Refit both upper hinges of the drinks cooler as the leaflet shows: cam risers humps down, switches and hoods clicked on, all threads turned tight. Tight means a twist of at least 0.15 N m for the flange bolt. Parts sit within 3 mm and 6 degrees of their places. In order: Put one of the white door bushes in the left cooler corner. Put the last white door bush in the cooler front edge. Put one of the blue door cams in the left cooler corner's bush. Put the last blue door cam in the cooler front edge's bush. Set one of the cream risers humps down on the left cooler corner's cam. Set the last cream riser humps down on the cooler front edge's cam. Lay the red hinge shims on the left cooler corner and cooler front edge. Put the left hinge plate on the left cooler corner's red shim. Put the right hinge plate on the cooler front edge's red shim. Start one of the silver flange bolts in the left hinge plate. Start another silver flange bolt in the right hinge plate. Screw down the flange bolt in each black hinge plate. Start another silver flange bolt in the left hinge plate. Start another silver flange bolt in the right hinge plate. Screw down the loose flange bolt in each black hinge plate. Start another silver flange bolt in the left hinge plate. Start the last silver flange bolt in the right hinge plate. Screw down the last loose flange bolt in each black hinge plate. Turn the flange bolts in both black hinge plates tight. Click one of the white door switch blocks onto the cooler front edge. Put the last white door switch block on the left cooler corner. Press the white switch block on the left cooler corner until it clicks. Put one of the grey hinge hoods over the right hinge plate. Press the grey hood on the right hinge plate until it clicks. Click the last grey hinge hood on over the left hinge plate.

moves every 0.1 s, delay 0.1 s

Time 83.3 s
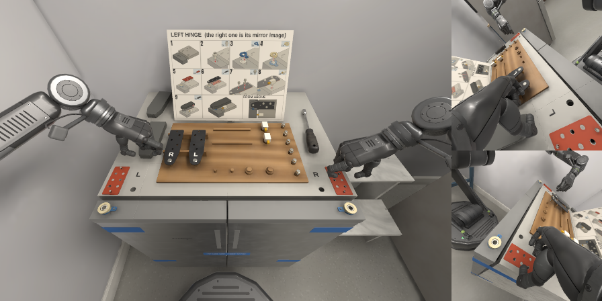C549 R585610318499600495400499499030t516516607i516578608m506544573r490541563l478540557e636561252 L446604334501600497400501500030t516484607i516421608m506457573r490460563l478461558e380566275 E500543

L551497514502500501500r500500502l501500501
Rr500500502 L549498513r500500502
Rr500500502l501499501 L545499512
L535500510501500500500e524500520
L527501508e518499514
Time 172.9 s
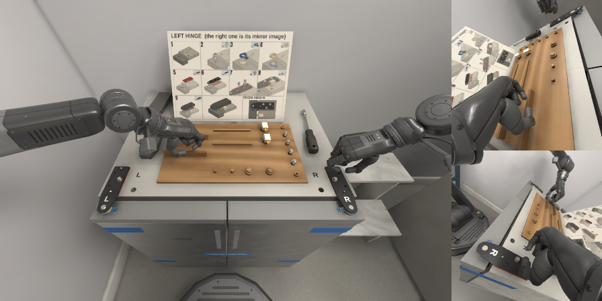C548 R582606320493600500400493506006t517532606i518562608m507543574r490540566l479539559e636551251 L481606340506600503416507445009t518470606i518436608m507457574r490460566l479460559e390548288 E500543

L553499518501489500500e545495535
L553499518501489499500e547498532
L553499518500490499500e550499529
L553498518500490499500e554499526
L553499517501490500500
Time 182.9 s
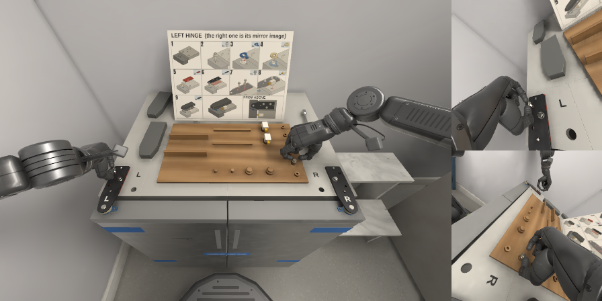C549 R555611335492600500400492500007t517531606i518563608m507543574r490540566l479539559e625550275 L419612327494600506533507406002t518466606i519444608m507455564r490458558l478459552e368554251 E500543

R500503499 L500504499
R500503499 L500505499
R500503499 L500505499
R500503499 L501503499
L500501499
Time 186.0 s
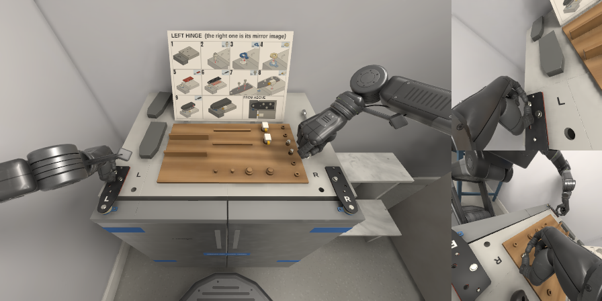C548 R564603332493600496415492447001t518534606i518556608m506544563r490542556l478542551e619549283 L418615327493600505533507406002t518466607i519444608m507455564r490458558l478459552e368555252 E500543

R527500491499464500500e488501512
R526500491500464499500e489499511
R526501492500464499500e491498508
R526503492500465499500e492493507
R526505491500464499500e493487506
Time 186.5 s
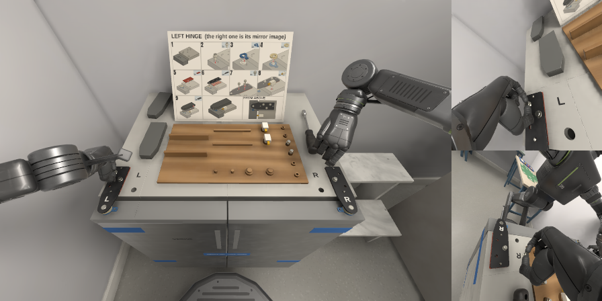C548 R576603328496600493456491411001t518534606i518556608m506544563r490542556l478542551e615548287 L418615327493600505533507406002t518466606i519444608m507455564r490458558l478459552e368555252 E500543

R523507492500465499500e494485504
R520513493500465499500e495492504
R514516495500472500500
R507516497500485500500
R502512498500495500500
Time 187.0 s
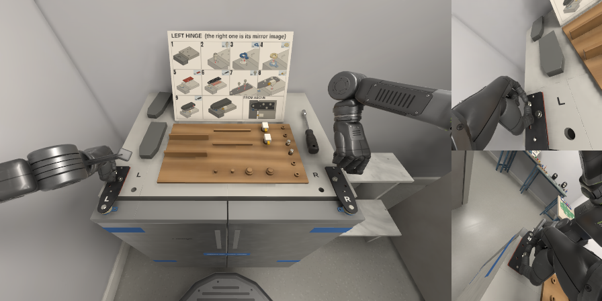C548 R587609325501600492513492401001t518534606i518556608m506544563r490542556l478542551e612544288 L418615327494600505533507406002t518466607i519444608m507455564r490458558l478459552e368555252 E500543

hold
R500501499
hold
hold
R500500499500500501500
R501502499501500504500
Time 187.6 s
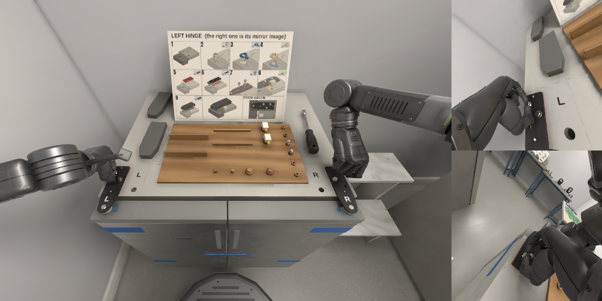C548 R587612325501600492517491402001t518534606i518556608m506544563r490542556l478542551e612546289 L418615327493600505533507406002t518466607i519444608m507455564r490458558l478459552e368555252 E500543

R501504499502500504500
R501505499
R500505499501500501500
R500505499
R500504499
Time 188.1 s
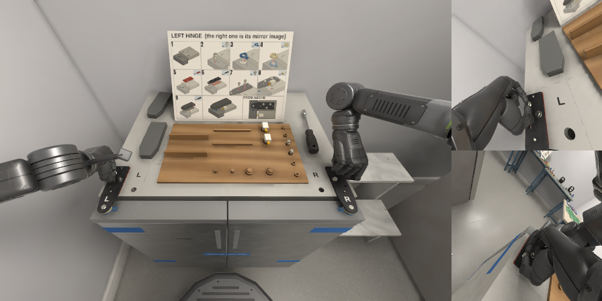C548 R587615325497600493517494402001t518534606i518556608m506544563r490542556l478542551e614547288 L418615327493600505533507406002t518466607i519444608m507455564r490458558l478459552e368555252 E500543

hold
hold
R500500499500519500500 L501500500500520500500r500499499
R499500500500538500500e510502490 L501500500500540500500
R499500500500545500500t499509496i502489493r500501500 L501500500500547499500t502492496
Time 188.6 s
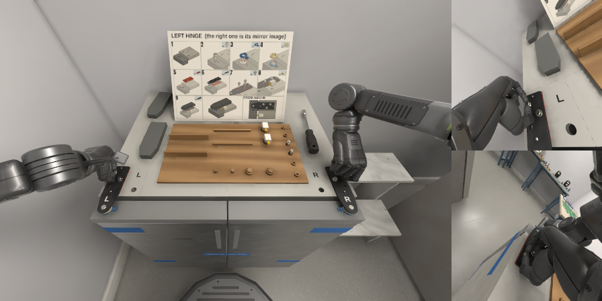C548 R587616325496600494493494400001t518534606i518556608m506544563r490542556l478542551e615548286 L419615327495600506509507401002t518466606i519444608m507455564r490458557l478458552e366554245 E500543

R499500500500539500500 L501500500500541499500
R500500500500535500500 L501500500500537499500
R500500500500533501500 L502500500501536500500
R499500500500533501500e516499480 L502500500501535500500
R500500500500532500500 L501500499501534500500
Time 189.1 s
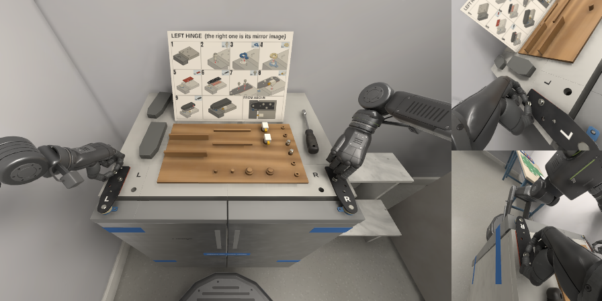C548 R587616326493600498436494423001t517534606i519556608m506544563r490543556l478542551e623550278 L419615328500600508446506416002t518466606i519444608m507455564r490457557l478458552e365554239 E500543

R500500500500532500500 L501500500500535499500t501491495i501509495m500500499l500500499
R500500500500534500500 L501500499500537500500
R500500500501539500500 L502499499500541500500
R500500500501542500500e520500463 L502499499500544500500
R500500500500547500500 L502500499500551499500
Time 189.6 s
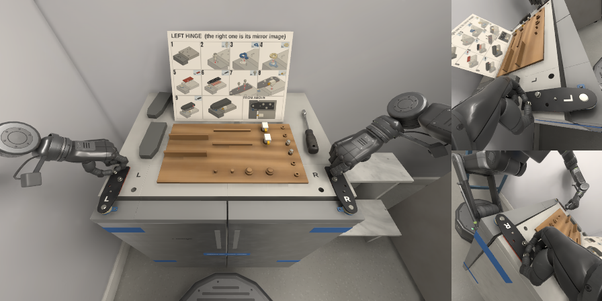C548 R587616326493600502405494469001t517534606i519556608m506544563r490543556l478542551e630550267 L420615328504600506409507460002t518466606i518444608m507455563r490457557l478458551e366554246 E500543

R500500500500553500500 L502500499500557500500e518503550
R501500500500552500500 L502499498500556500500
R501501500501548500500 L502499498500551500500
R501501499501543500500 L501500498500546500500e523501540
R501501499501539500500 L501500498500542500500
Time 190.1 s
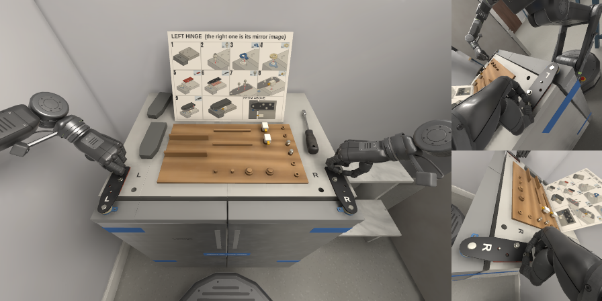C548 R588616327498600506418495557001t517534606i519556608m506544563r490543556l478542551e639551243 L421616327509600499416508553001t518466606i518444608m507456563r490457557l478458551e377557272 E500543

R500501499500536500500 L500499498500539501500e520495528
R500501499500534500500 L500500498500536501500
R500501499500533500500 L500500498500535501500
R500501499500534499500 L500500498500537500500e517497518
R500501499500535499500 L499500498500537500500
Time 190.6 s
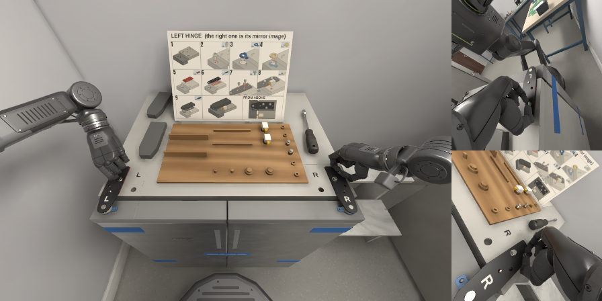C548 R588616327501600507464494593001t517534606i519556608m506544563r490543556l478542551e639553237 L421616326507600494465508594001t518466606i518444608m507456563r490457557l478458551e387555284 E500543

R500501499500538499500 L499500498500539500500e515492515
R501501499500544499500 L499500498501545500500e516482516
R501500499500548499500e492500539 L499500498501550500500e515472512
R500500499500534499500 L499499498500536500500
R500500499500516499500
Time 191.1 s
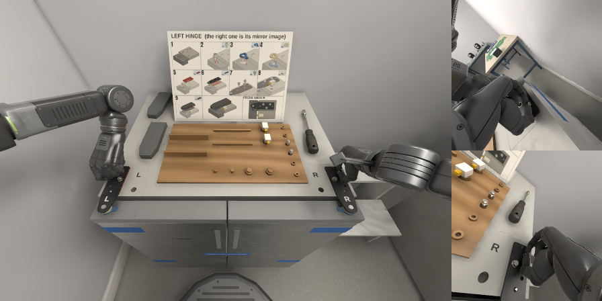C548 R588616326505600505528494596001t516534607i519556608m506544563r490543556l478542551e638552247 L421616325501600492533507594002t518466606i518444608m507456563r490457557l478458551e393549290 E500543

hold
L500499499500500500500
hold
Rt501505498i501494496 Lt500495498i501505497
R500499499t500501500i500499500 L500498499t500499500i500501500
R500498499500494500500t500499500i500501500 L499497500501494500500t500501500i500499500
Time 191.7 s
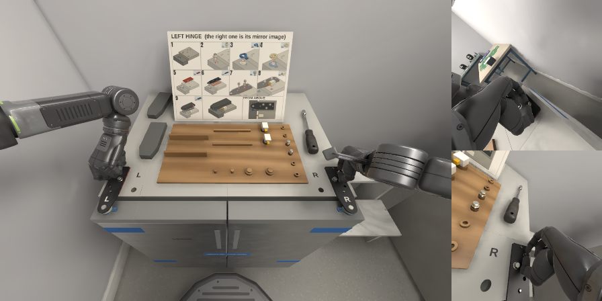C548 R588616326506600504535494594001t516534606i518556608m506544563r490543556l478542551e637552251 L421616325501600491539508592002t518466606i518444608m507456563r490457557l478458551e394547291 E500543

R500497499499483501500t500498500i500502500 L499497500502483501500t500502500i500498500
R501497499499473502500t500497500i500503500 L499497500503473502500t500503500i499497500e495499496
R501497499499468503500t500497500i500503500 L499497500503469503500t500504500i499497500
R501497499499467503500i499505500m500499504r500498503l501499503 L499497501502467502500t500502500i500495500m500501504r500501504l500500502
R500498499500466502500t501500500m500500506r500497504l500499503 L500499501501466501500t499500500i500497499m500500506l500501503
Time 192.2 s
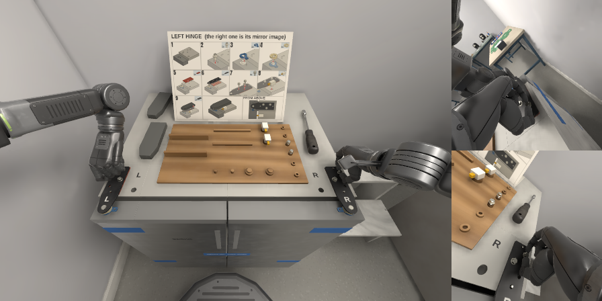C548 R588615326502600503504496600006t516531607i518559609m506544563r490543556l478542551e639553242 L420615326500600495509505599006t518469607i518441609m507456563r490457557l478458551e392547289 E500543

R500498500500464501500t501501500m500501507r500498506l501498506 L500500500500465500500i500498499m500500506r500501503l501503504
R500499500501463500500i500500499m500500506r500500504l500499504 L499499500500463500500m499500506r500502504l501502505e486502487
R499498500501463500500m500500502r500500503l500500503 L499499500500463500500m499501505r500502504l500500503
R499499500500463500500m500500502r500500502l500500502 L499499500500464500500l500500503
R498499500500463500500m500500502r500500502 L500499500501464500500m500500502r500500502e482501479
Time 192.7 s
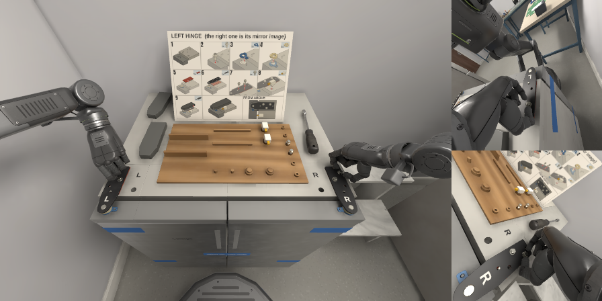C548 R588615326498600503441496580007t517531607i518563608m506544571r490541563l478540557e639553239 L420614326502600496444505583007t517469607i518437608m506457573r490460563l478460557e384549281 E500543

R498499499500461501500r500500502 L499499500500461500500r500500502l501501502
R498498499500455501500m500500502r500500502l501500501 L499499500500456500500
R498498499500450501500m500500502 L498499499501451500500l501500501e475501460
R497499499501444500500 L498500499501445500500r500499501
R497500498501439500500t500502500i500498500l500499501 L498500499501440500500t500498500i500502500
